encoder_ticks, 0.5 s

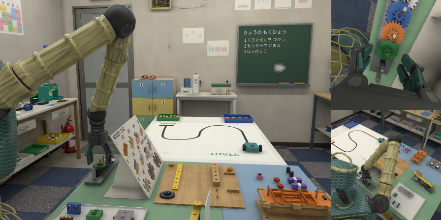R joints 127 21 32 131 -85 -37 45, 522 -96 824, 0 0 -100, 69 -72 0, 75. Torso joints 615. Base. Camera -64 -1298 1309, 63 76 -18, 77 -64 -1
3493,2289,2413,3542,1078,1623,2565,75,615,0,0,2048

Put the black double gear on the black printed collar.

3626,2380,2488,3555,1286,1486,2406,78,614,0,0,2048
